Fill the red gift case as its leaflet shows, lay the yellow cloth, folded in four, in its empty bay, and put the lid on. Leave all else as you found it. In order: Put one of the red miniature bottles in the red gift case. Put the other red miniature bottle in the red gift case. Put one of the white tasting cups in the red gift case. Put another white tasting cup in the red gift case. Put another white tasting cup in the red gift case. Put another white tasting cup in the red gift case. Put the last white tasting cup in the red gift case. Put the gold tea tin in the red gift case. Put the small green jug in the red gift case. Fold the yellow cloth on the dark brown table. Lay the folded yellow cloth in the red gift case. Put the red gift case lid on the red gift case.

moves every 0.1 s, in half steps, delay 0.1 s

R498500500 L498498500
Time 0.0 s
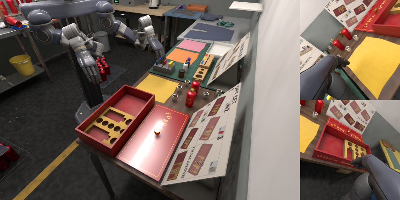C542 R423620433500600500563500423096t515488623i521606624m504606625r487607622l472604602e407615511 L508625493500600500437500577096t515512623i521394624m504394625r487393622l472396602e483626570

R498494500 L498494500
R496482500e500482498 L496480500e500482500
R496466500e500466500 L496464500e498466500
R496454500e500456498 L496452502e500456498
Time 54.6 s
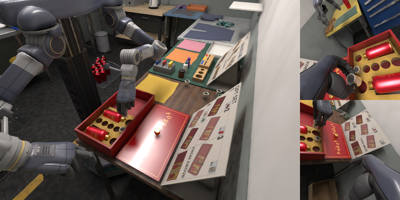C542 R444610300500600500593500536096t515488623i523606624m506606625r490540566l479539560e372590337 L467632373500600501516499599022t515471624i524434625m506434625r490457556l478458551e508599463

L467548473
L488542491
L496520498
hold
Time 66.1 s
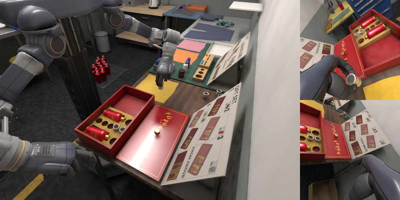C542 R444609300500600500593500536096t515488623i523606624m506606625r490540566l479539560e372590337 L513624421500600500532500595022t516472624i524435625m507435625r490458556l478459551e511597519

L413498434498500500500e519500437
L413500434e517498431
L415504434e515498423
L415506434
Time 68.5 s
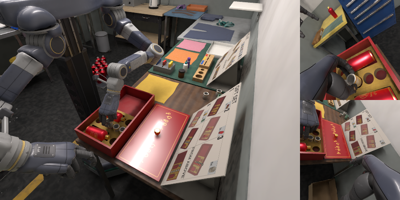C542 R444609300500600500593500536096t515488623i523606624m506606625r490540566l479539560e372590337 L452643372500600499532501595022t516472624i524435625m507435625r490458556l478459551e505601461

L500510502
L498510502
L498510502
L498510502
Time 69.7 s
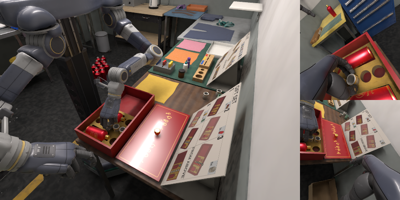C542 R444609300500600500593500536096t515488623i523606624m506606625r490540566l479539560e372590337 L452648371500600499532501595028t516475624i524432625m506432625r490458556l478459551e504604462

Li500498500r500500503l500500503
Lt499501500m500499500r500501503l500501503
Li499499500r500501507l501502506
hold
Lr500500504l500500503
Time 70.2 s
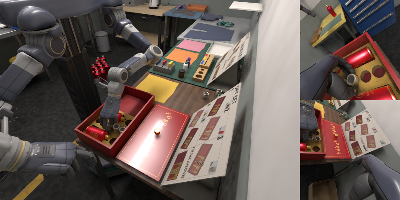C542 R444609300500600500593500536096t515488623i523606624m506606625r490540566l479539560e372590337 L452648371500600499532501595032t515477624i524430625m507430625r490460562l478461556e504604462

Lr500500502l500500502
L500494504r500500502
L504470506
L514444507500498500500t500504500i500495500m500495500l501500501e518474497
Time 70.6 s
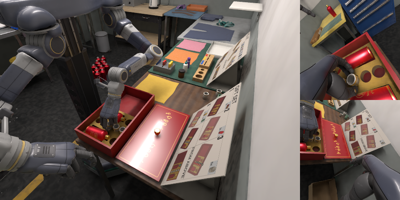C542 R444609300500600500593500536096t515488623i523606624m506606625r490540566l479539560e372590337 L452646372500600499532501595033t515477624i523430625m507429625r490460565l478461559e505603462

L539436518500494500500t500507500i500493500m500493500r500500501e529470515
L567444533500490500500e534478541
L588464542500486500500e533490561
L596486546500486500500e527500571
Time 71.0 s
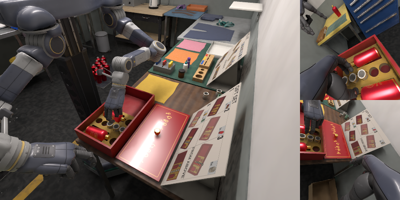C542 R444609299500600500593500536096t515488623i523606624m506606625r490540566l479539560e372590337 L461635375500600498528502596044t515483624i523424625m507423625r490460566l479461559e510598466

L598496546500486500500e519502573
L596498544502484500500e513502572
L596498544502484500500e509500568
L598500546500486500500e507500566
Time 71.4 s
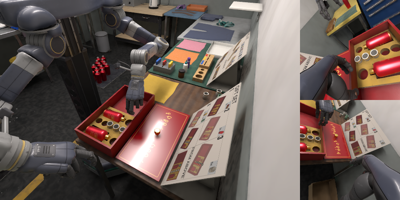C542 R444609300500600500593500536096t515488623i523606624m506606625r490540566l479539560e372590337 L485633386500600499515501599046t515484624i523423625m507423625r490460566l479461560e515599487

L600498546500486500500e505498562
L598498546500484500500e500496554
L598498546502484500500e500494548
L598498544502486500500e500494542
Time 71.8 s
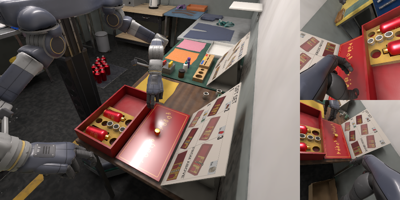C542 R444609300500600500593500536096t515488623i523606624m506606625r490540566l479539560e372590337 L504633395500600498505502600046t515484624i523423625m507423625r490460566l479461560e515599497

L598496544500486498500e498492538
L598498546500484498500e497492534
L598498546500484500500e499490528
L598498546500486500500
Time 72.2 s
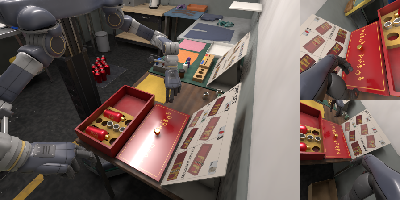C542 R444609300500600500593500536096t515488623i523606624m506606625r490540566l479539560e372590337 L526633404500600499493501600046t515484624i523423625m507423625r490460566l479461560e515597506

L598498546500486500500
L598498546500484500500
L598498544500484500500
L596498544502486500500e512478499
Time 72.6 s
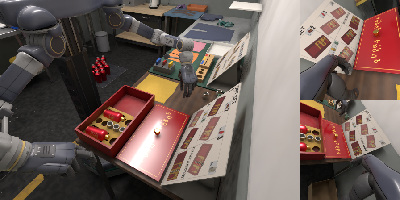C542 R444609300500600500593500536096t515488623i523606624m506606625r490540566l479539560e372590337 L548633414500600499482501598046t515484624i523423625m507423625r490460566l479461560e515595510

L596496546502486498500e514476495
L598498546500484498500e512480491
L596504544500484500500e513482481
L588512540500486500500e513484475
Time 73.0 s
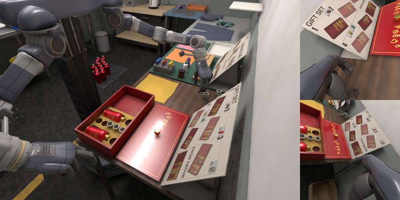C542 R444609300500600500593500536096t515488623i523606624m506606625r490540566l479539560e372590337 L573633425499600500469500595046t515484624i523423625m507423625r490460566l479461560e518590508

L561528527500492498500
L531540517500496498500
L508530508
hold
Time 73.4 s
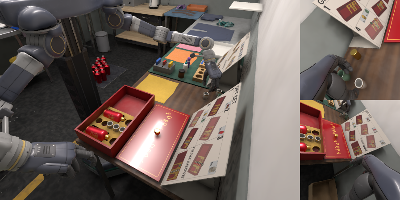C542 R444609300500600500593500536096t515488623i523606624m506606625r490540566l479539560e372590337 L585639430499600500464500593046t515484624i523423625m507423625r490460566l479461560e518591505

hold
hold
L498522500500498500500
L498544498t500496500i500504500m500504500
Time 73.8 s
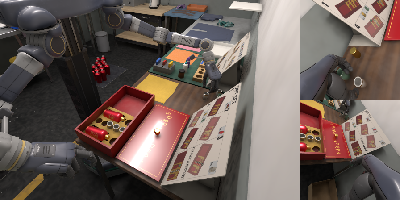C542 R444609300500600500593500536096t515488623i523606624m506606625r490540566l479539560e372590337 L585640430500600500464500593046t515484624i523423625m507423625r490460566l479461560e518592505

L498546498t500495500i500502500m500502500
L498536500t500497500i500503500m500503500
L498520502500500498500t500496500i500502500m500502500
Lt501491498i500505499m500505499r500500497l500500498
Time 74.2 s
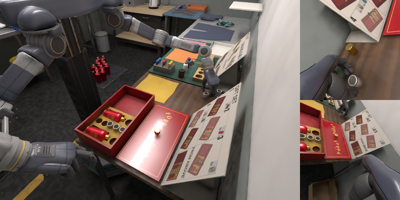C542 R444609300500600500593500536096t515488623i523606624m506606625r490540566l479539560e372590337 L585649430500600500463500593040t515480624i523425625m507425625r490460566l479461560e517595503

Lt500501500i501500500m500501500r500501500l500500501
Lt500499500i500503500m500503500r500500501l500500501
Lt499499501i500503501m500504501l500500501
Li500504500
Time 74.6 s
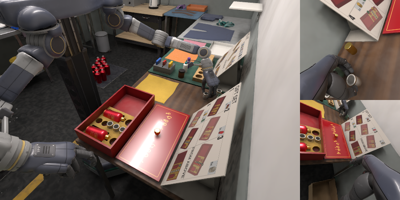C542 R444609300500600500593500536096t515488623i523606624m506606625r490540566l479539560e372590337 L584650430500600500463500593033t515477624i524429625m507429625r490460566l479461560e517595503

Lt500497500i500505500m500505500
Lt500496500i500505500m500506500
Lt500496500i500505500m500506500
Lt500501500i500505500m500500499
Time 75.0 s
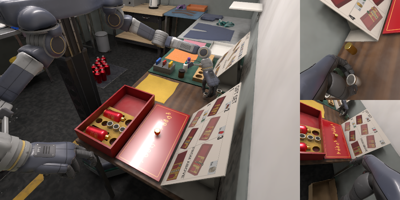C542 R444609300500600500593500536096t515488623i523606624m506606625r490540566l479539560e372590337 L584650430500600500463500593025t515474625i524435626m507435626r490460566l478461560e517595503

Lt500497499i500501499m500503498
Lt501489498i499503499m500505498r500500498l501500498
Lt502483496i499505498m499508498r500500497l501500497
Lt501487497i499505499m499506498r500500497
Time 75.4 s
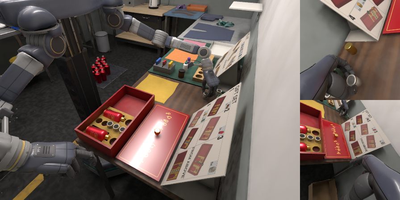C542 R444609300500600500593500536096t515488623i523606624m506606625r490540566l479539560e372590337 L585650430500600500463500593023t515474624i524436625m507435625r490460565l479461559e517595503

Lr500500497l501500497
Lr500500497
Lm500507497r500500497l500500498
Lm500507498r500500497l500500498
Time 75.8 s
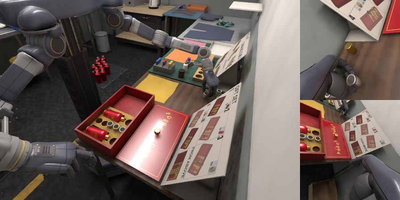C542 R444609300500600500593500536096t515488623i523606624m506606625r490540566l479539560e372590337 L584650430500600500463500593022t515473624i524436625m506435625r490460561l479461555e517595503

L498494502t501488497i499506498l500500498
L494470500t501487497r500499497l500499498
L486444499500502500500l500499498e509476516
L466430489500504500500
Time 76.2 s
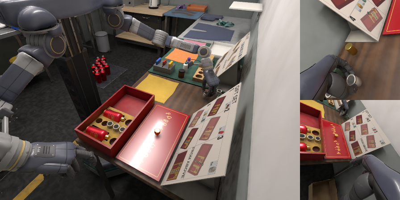C542 R444609300500600500593500536096t515488623i523606624m506606625r490540566l479539560e372590337 L584647430500600500463500593022t515473624i524436625m506435626r490460559l479460553e517595504

L443432482500506500500m500507497r500499499l500499499
L423448473500508500500t500486496m500508497
L409464468500510502500t501484495i499507498r499499499l500499499
L400474464500512502500r499499499e495504514
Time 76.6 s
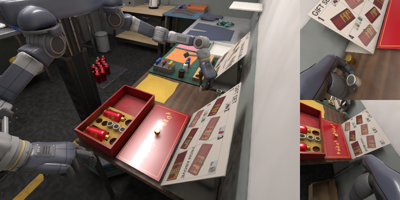C542 R444609300500600500593500536096t515488623i523606624m506606625r490540566l479539560e372590337 L570633425501600500468500595022t515473624i524437625m506436626r490458557l478459551e516592511

L400476464500512500500e496502510
L402478466500510500500r500499499e498502502
L400482464500510502500e500504496
L398484462500510502500e502504490
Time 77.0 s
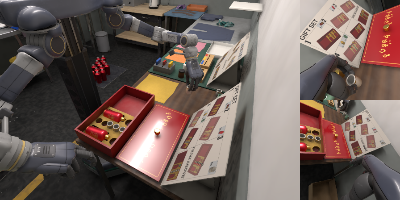C542 R444609300500600500593500536096t515488623i523606624m506606625r490540566l479539560e372590337 L549628416501600500476500597022t515473624i524437625m506436626r490458556l478458551e516593512

L398484464500512502500e503502484
L400486464498512500500e505502478
L400490464498510500500e505504472
L398494464500510502500e506504464
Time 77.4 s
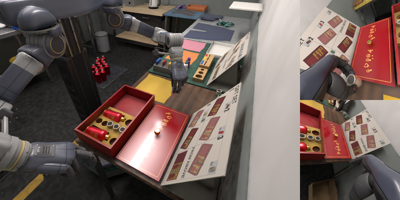C542 R444610300500600500593500536096t515488623i523606624m506606625r490540566l479539560e372590337 L526625407501600500485500599022t515473624i524437625m506436626r490457556l478459551e516593508

L398496464500512502500e506502458
L398498464500512500500e506502452
L400500464500510500500e506500446
L400504464500510500500
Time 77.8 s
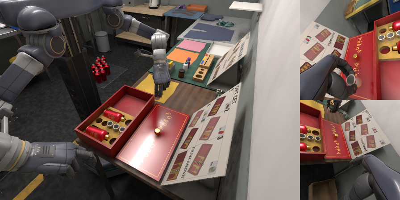C542 R444609300500600500593500536096t515488623i523606624m506606625r490540566l479539560e372590337 L504624399500600500493500600022t515473624i524437625m506436626r490457556l478459551e518594497

L400504464498512500500
L398508466498512502500
L398512466500510502500
L400514464500510500500e487502423
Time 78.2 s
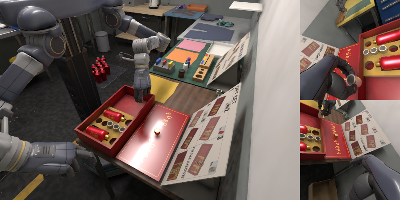C542 R444609300500600500593500536096t515488623i523606624m506606625r490540566l479539560e372590337 L485626391500600500500500600022t515473624i524437625m506436626r490457556l478459551e517595486

L400514464498510500500e481500423
L400514466498510500500
L402518466500512500500
L407524468500510500500t500484496m500509497
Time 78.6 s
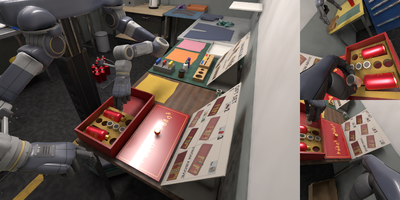C542 R444609299500600500593500536096t515488623i523606624m506606625r490540566l479539560e372590337 L463629383500600500508500600022t515473624i524437625m506436626r490457556l478459551e513596469

L415530472498508500500
L441540483498506500500e470512465
L472546491
L490530498
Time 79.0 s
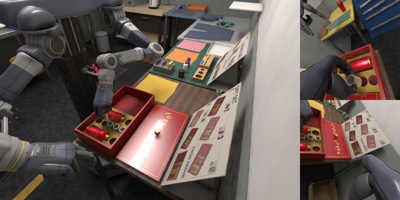C542 R444609299500600500593500536096t515488623i523606624m506606625r490540566l479539560e372590337 L444638376500600500515500599022t514473624i524437625m507435626r490457556l478459551e504599456

hold
L500498504500502500500
hold
hold
